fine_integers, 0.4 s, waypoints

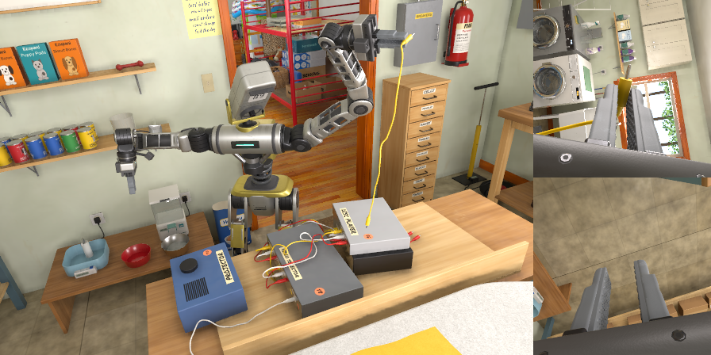R 344 -402 268, 16 -5 -99, 88 46 12, 24. L 383 541 750, 48 88 -4, 36 -16 92, 10. Base. Camera 1393 415 897, -86 -23 -47, -20 97 -10
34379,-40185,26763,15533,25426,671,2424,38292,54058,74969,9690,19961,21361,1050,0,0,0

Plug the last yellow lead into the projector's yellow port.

34356,-40209,26767,15533,25426,671,2423,38288,54056,74978,9685,19958,21365,30,-1,1,-4
